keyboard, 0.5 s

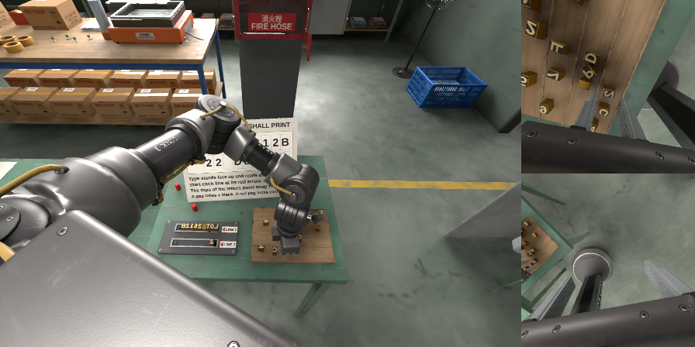R 463 348 119, 0 100 0, 88 0 -47, 110. L 77 696 289, 0 100 0, 8 0 -100, 33. Base. Head 28 50. Camera 743, 0 77 64, 100 0 0

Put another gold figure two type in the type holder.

L> f18
